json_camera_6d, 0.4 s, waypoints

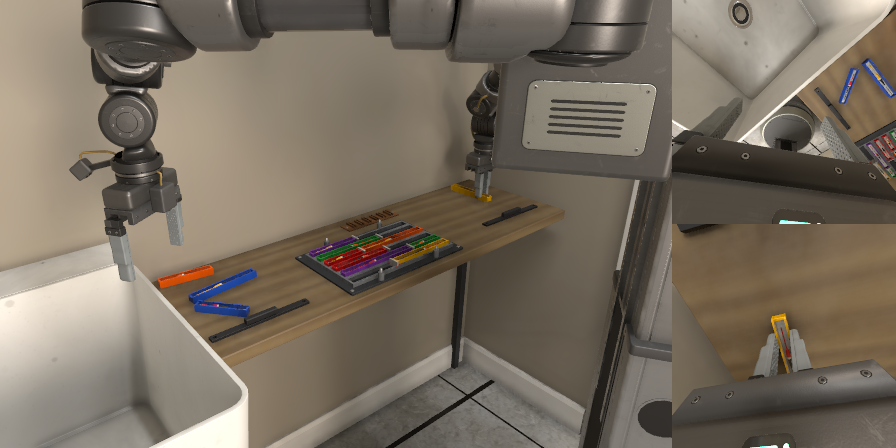R 428 -95 1624, 2 91 41, -79 26 -55, 17. L -274 45 828, 2 91 41, 33 -39 86, 110. Base. Camera 597, -2 -91 -41
{"right": {"position": [0.428, -0.095, 1.624], "rotation": [0.606, 0.314, -0.731, -0.795, 0.261, -0.548], "gripper": 0.017}, "left": {"position": [-0.274, 0.045, 0.828], "rotation": [-0.944, -0.116, 0.308, 0.328, -0.389, 0.861], "gripper": 0.110}, "base": [0.000, 0.000, 0.000]}

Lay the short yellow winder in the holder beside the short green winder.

{"right": {"position": [0.423, -0.121, 1.605], "rotation": [0.634, 0.305, -0.711, -0.773, 0.271, -0.573], "gripper": 0.010}, "left": {"position": [-0.274, 0.045, 0.828], "rotation": [-0.944, -0.116, 0.307, 0.328, -0.389, 0.861], "gripper": 0.110}, "base": [0.000, 0.000, 0.000]}
